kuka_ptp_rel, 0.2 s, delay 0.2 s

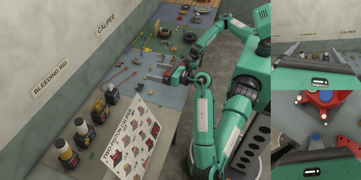R joints 82 50 -101 126 -113 64 28, 475 -146 24, 18 23 -96, 80 -61 0, 44. L joints 8 74 46 142 57 -76 -150, 444 438 499, 99 9 -7, 7 -97 -22, 110. Torso joints 632. Base. Camera 123 1072 1099, 40 -58 -71, -86 -51 -6

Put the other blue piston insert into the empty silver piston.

R: PTP_REL {A1 -0.07, A2 -0.08, A3 -0.02, A4 -0.08, A5 -0.05, A6 0.02, A7 0.03}
R: GRIP(4.4)
